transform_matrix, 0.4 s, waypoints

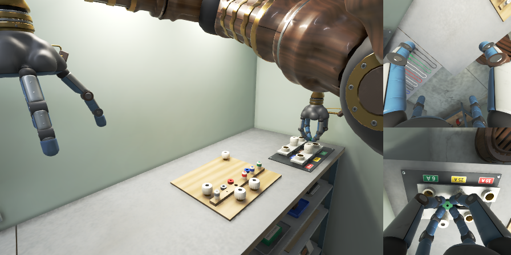R 451 -646 101, 0 1 -100, 67 74 0, 20, tips 0 -19 178, 21 0 178, 0 20 178, -19 0 178. L 577 452 391, 0 0 -100, 0 -100 0, 195, tips 0 110 179, 110 0 179, 0 -110 179, -110 0 179. Base. Camera 95 468 501, 74 -61 -30, -65 -76 -5
right matrix: -0.740 0.672 -0.004 0.451 0.672 0.741 0.006 -0.646 0.007 0.002 -1.000 0.101; gripper: 0.020; thumb: 0.000 -0.019 0.178; index: 0.021 0.000 0.178; middle: 0.000 0.020 0.178; ring: -0.019 0.000 0.178
left matrix: 1.000 -0.001 -0.003 0.577 -0.001 -1.000 0.001 0.452 -0.003 -0.001 -1.000 0.391; gripper: 0.195; thumb: 0.000 0.110 0.179; index: 0.110 0.000 0.179; middle: 0.000 -0.110 0.179; ring: -0.110 0.000 0.179
base: 0.000 0.000 0.000

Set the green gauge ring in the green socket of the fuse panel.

right matrix: -0.713 0.701 -0.007 0.447 0.701 0.713 -0.003 -0.703 0.003 -0.007 -1.000 0.090; gripper: 0.005; thumb: 0.000 -0.009 0.173; index: 0.005 0.000 0.170; middle: 0.000 0.006 0.170; ring: -0.005 0.000 0.170
left matrix: 1.000 -0.001 -0.002 0.578 -0.001 -1.000 0.001 0.452 -0.002 -0.001 -1.000 0.392
